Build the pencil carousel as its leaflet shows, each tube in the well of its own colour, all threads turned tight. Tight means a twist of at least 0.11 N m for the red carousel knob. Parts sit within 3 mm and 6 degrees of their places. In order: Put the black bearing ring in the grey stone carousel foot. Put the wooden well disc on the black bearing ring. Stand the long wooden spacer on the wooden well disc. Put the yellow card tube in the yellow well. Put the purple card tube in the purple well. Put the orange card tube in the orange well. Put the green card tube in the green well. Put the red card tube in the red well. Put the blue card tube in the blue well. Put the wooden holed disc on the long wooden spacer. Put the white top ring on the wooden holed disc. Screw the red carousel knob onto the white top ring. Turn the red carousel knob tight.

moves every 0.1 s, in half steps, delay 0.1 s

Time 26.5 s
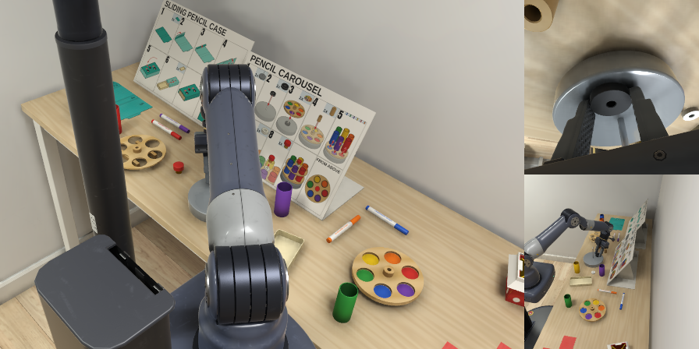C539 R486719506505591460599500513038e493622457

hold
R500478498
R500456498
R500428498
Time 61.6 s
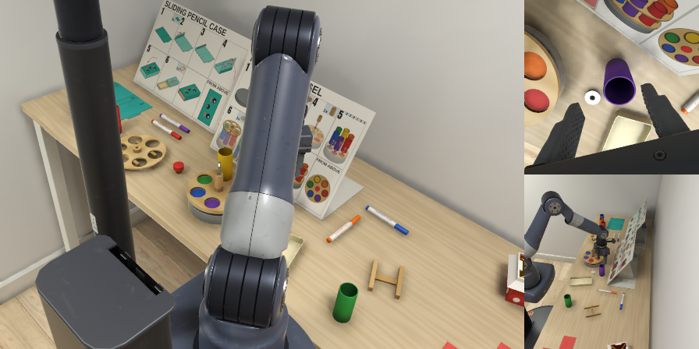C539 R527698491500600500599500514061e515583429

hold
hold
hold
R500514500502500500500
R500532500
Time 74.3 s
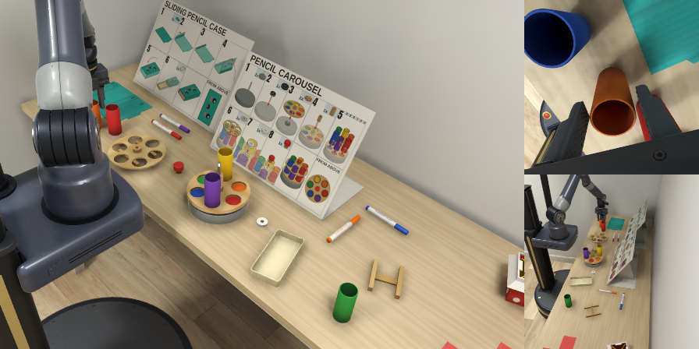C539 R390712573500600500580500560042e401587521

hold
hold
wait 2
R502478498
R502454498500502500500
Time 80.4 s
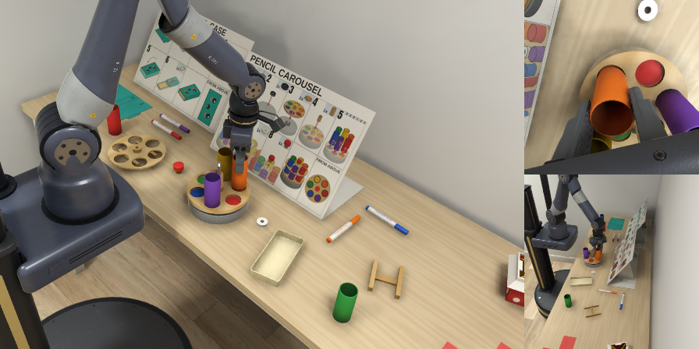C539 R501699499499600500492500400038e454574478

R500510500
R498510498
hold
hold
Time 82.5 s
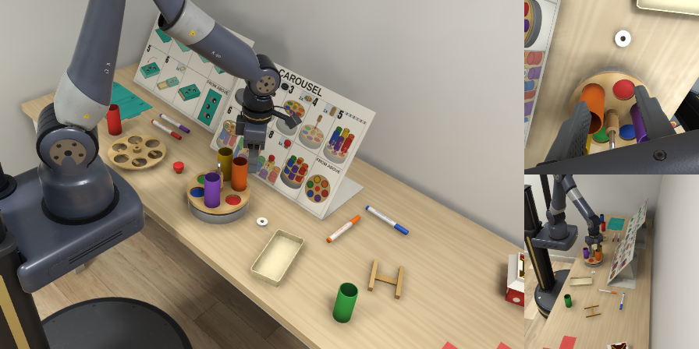C539 R510687485499600500492500400047e450571470

R558510411
R560514411
R560516409
R560516409498500498514
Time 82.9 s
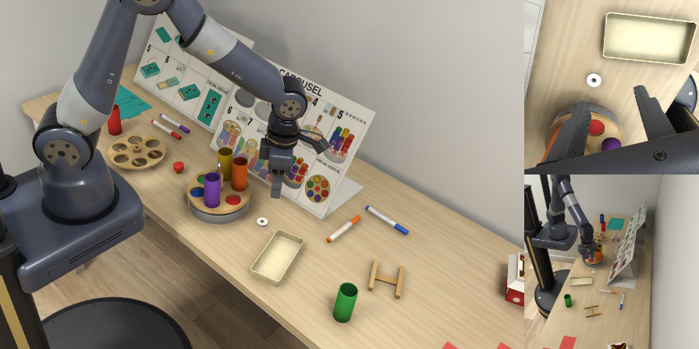C539 R523689466499600500492500400047e460575463

R558514411
R558514411
R558516411
R558516411
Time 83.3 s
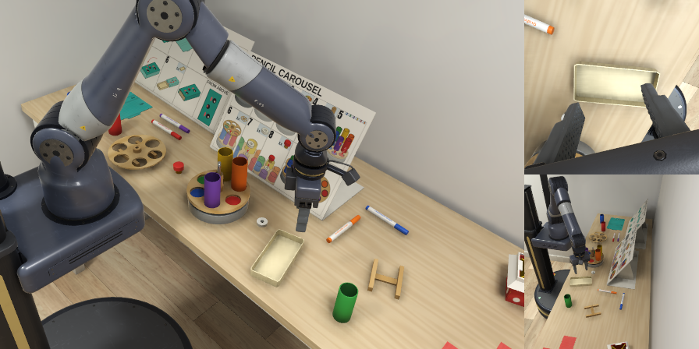C539 R536693446500600500492500400061e470582454

R558516411
R558514413
R556514416
R549512424
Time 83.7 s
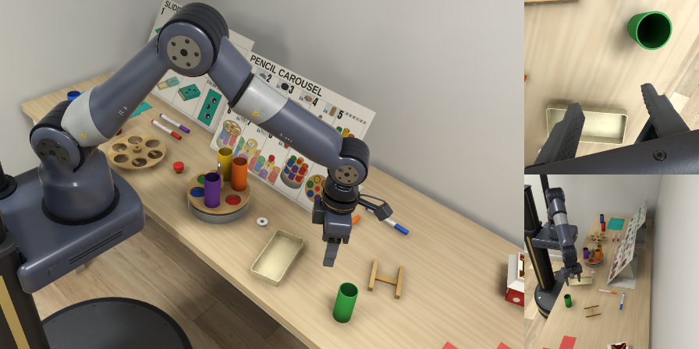C539 R549696426500600500492500400061e480593444

R537510444
R524506463
R511502482
hold
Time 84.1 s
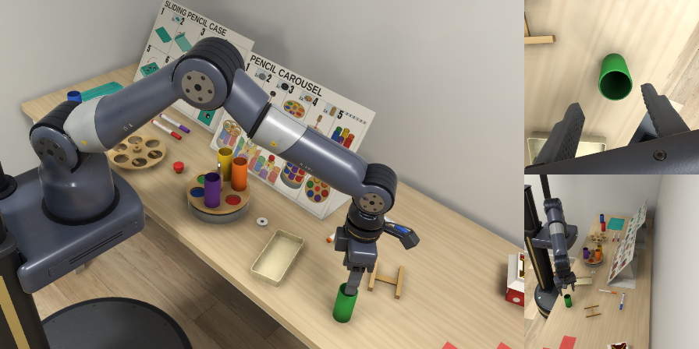C539 R558699413500600500492500400061e486603437

hold
hold
hold
R498498502
R498498504
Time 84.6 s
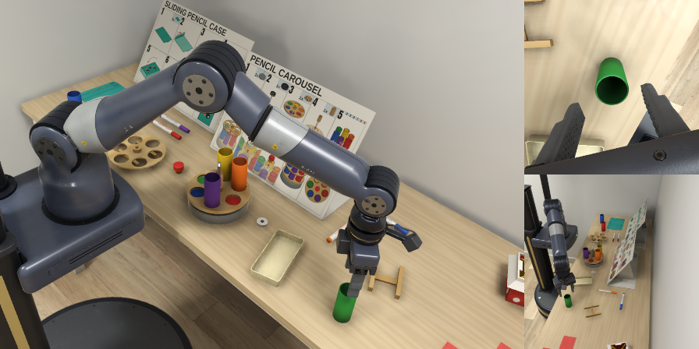C539 R558699413500600499492499400061e486603437

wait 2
R498498500
hold
R498508500
R500524498502500500500
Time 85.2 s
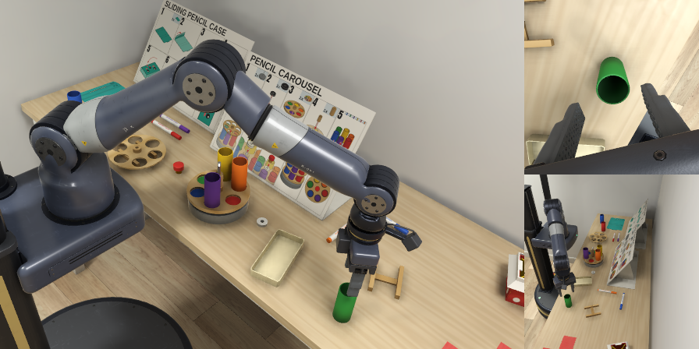C539 R558699413500600499492499400061e486603437

R500538498
R500546498
R498546500
R498538500
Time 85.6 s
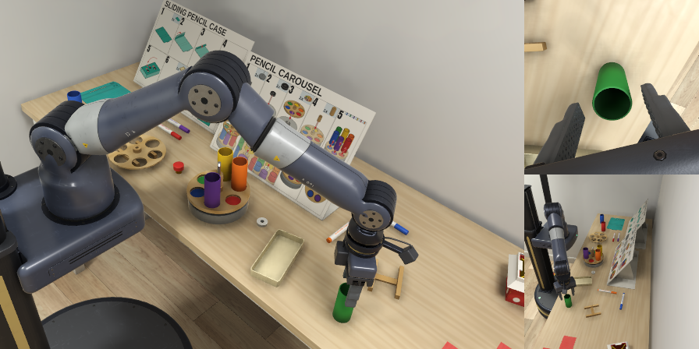C539 R559708412500600500492500400061e488607436

R498524500
hold
R498500500
R498500502500500500475
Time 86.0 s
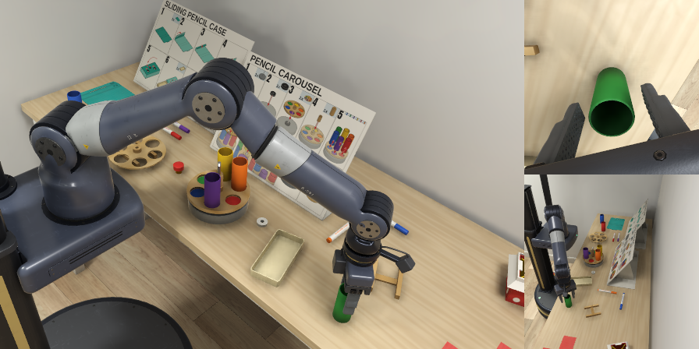C539 R559712412500600500492500400061e490610435

hold
hold
hold
hold
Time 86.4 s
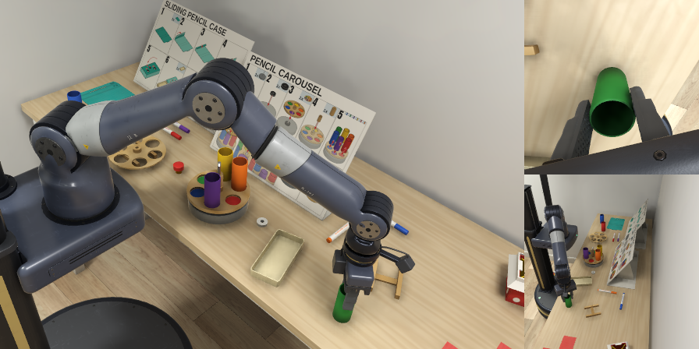C539 R559712412500600500492500400038e490610435

hold
hold
R498498500500500500497
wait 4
R498478502
R494458504
R473442517500498498500
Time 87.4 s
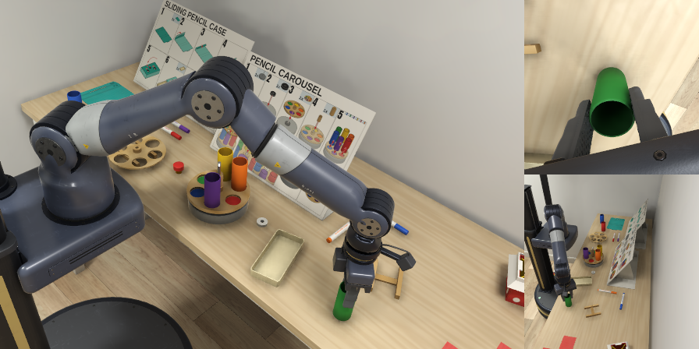C539 R559710412500600500492500400038e489609435

R449434532500496500500
R430436545500496500500
R422446553500494500500
R419454558500492500500
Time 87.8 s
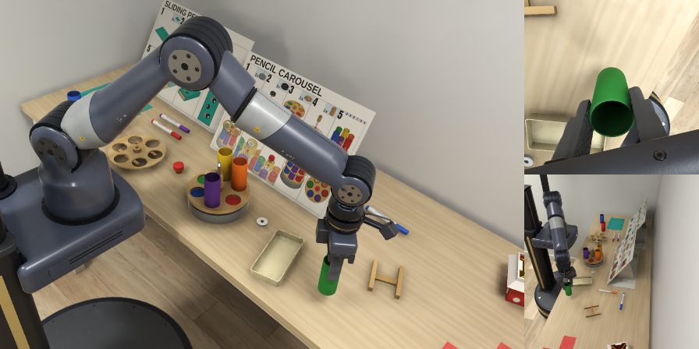C539 R547697420500600500495500400038e480595440

R419458560500492502500
R419462564500492502500
R423466567500492502500
R423466569500492502500
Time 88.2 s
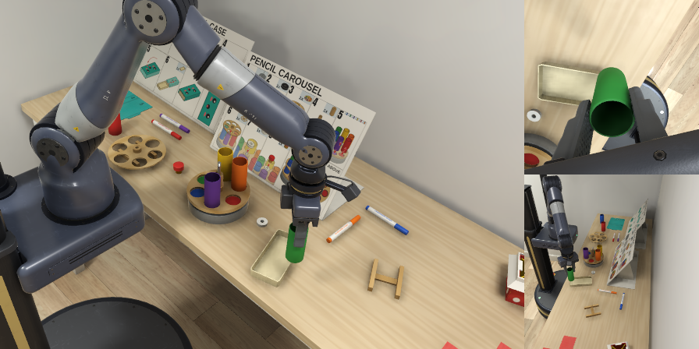C539 R530688433500600500501500400038e465580448

R425466571502492500500
R429468573502492500500
R431468575500490502500
R432466577500490502500
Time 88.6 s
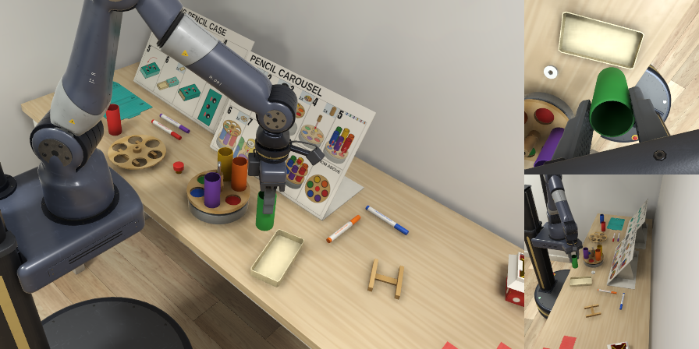C539 R512680451500600500508500400038e446569457

R434466577502492502500
R438466581502492502500
R442468583500490500500
R444468586500490500500
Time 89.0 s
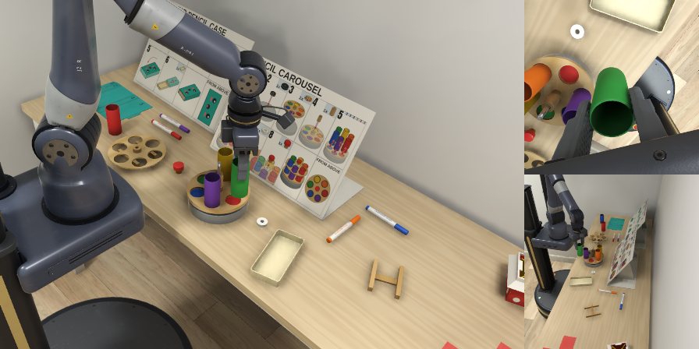C539 R500674466500600500514500401038e434565461

R444470586502492502500
R448478590502492502500
R450492592500492500500
R454514592500492500500
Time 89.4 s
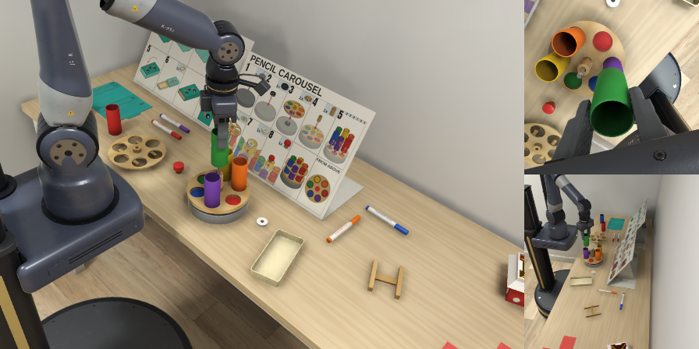C539 R488669486500600500521500402038e422563463

R462538584502494502500
R471566569502496502500
R480586551502496500500
R491592530502496500500
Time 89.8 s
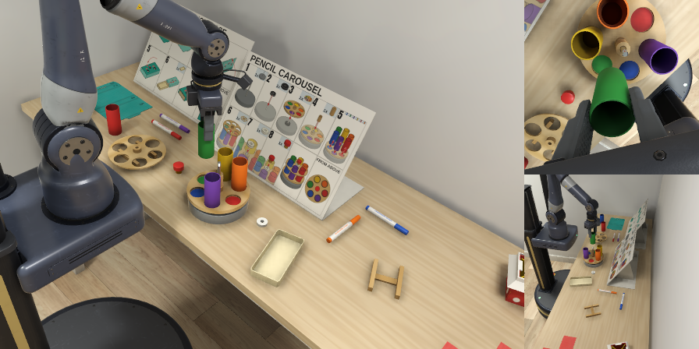C539 R479679502499600499525500403038e425564467

R497588514
R500568504
R500544500
R498522500
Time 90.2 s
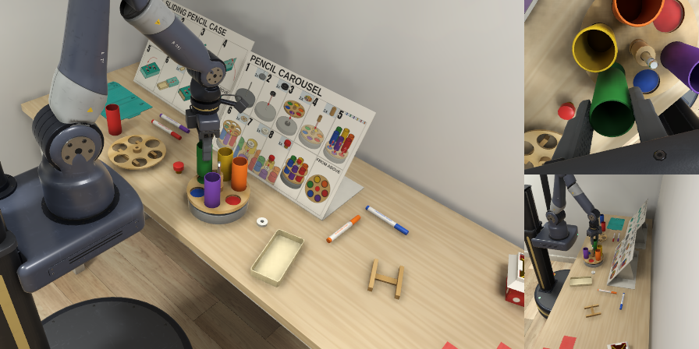C539 R478696505499600500526500403038e438568477

hold
hold
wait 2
R502498498
R502500496
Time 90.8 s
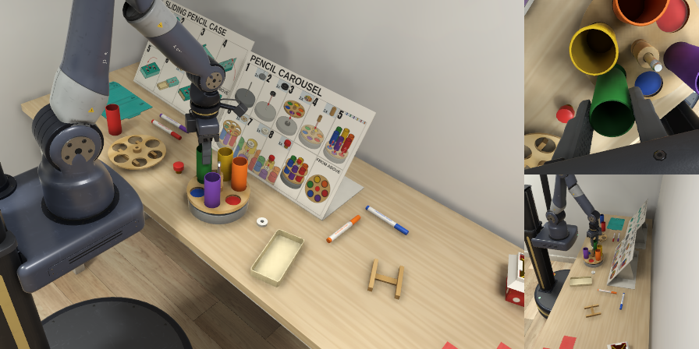C539 R478698505499600500526500403038e440568478

R502500498
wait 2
R500500498
hold
R500504498
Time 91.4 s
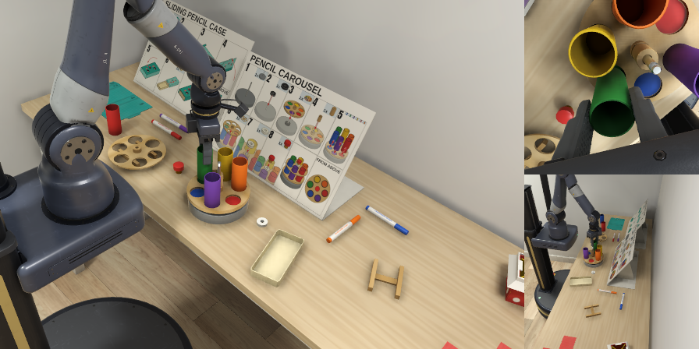C539 R479698505499600500526500403038e440569478

R500506498
R500508498
R498510500498498500500
R498510500
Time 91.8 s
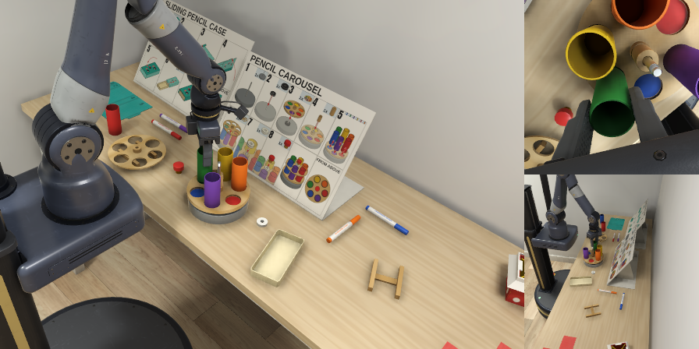C539 R479699504499600500526500404038e441569479

R500508500500500500500
R500508498
R500508498
hold
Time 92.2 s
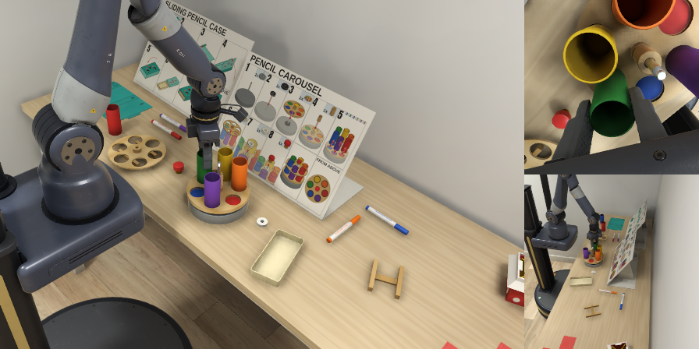C539 R479701504499600499527500404038e443570480

hold
hold
hold
R500500500500500500509
hold
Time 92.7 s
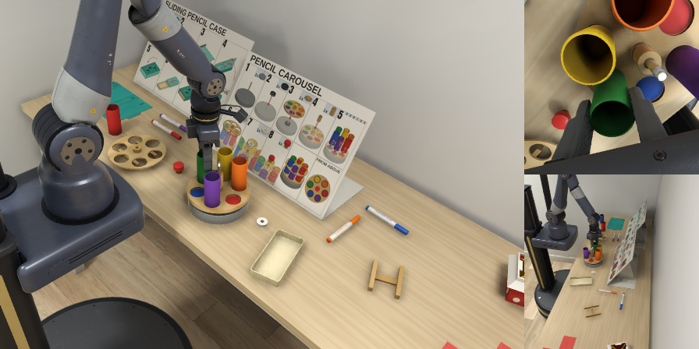C539 R479701504499600499527500404038e443570480

hold
hold
hold
hold
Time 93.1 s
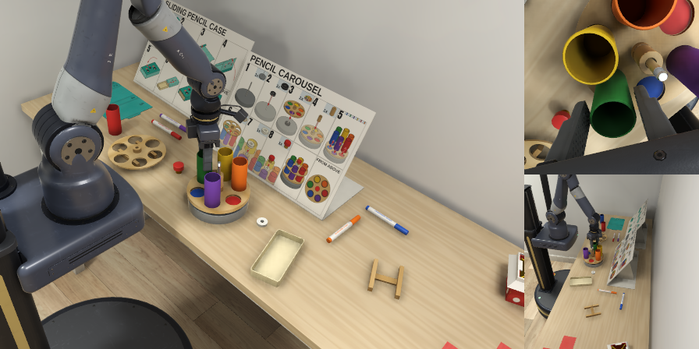C539 R479702505499600499527500404047e443570480

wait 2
R500482498
R496464502
R481446513500498500500
R465440528500494500500
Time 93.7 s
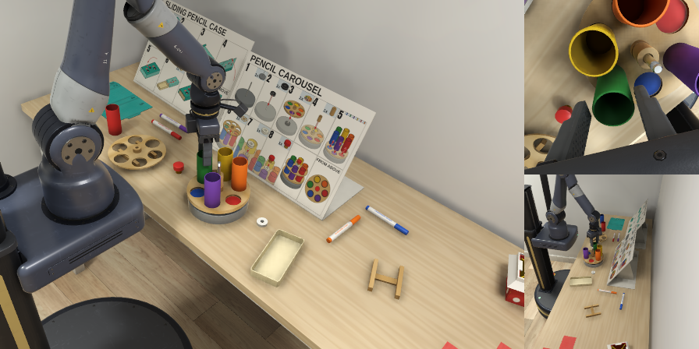C539 R478696505499600499527500404047e440569478

R446454548500492500500
R431474561500490500500
R423490567500488500500
R423502567500486500500
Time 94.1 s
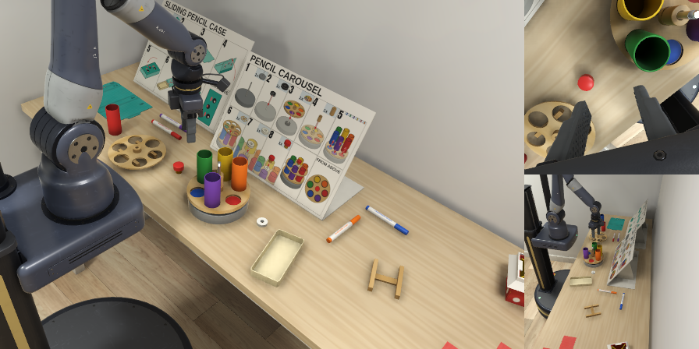C539 R465688516500600499533499406047e429565476

R423510567502486502500
R423514569502486502500
R423516567502484500500
R421518568502484500514
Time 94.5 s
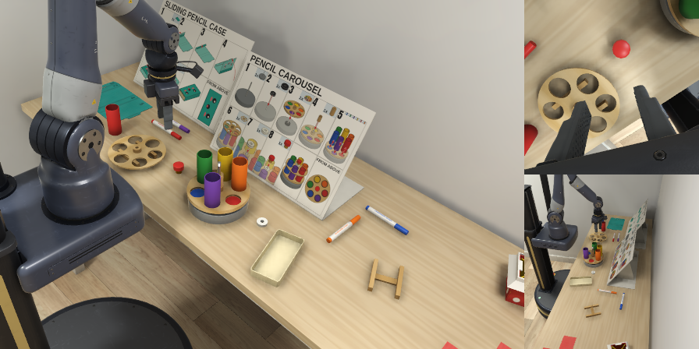C539 R446690533500600499545499411047e424566484

R423518569502484502500
R423516569500484502500
R423516567500486500500
R423518567502486500500
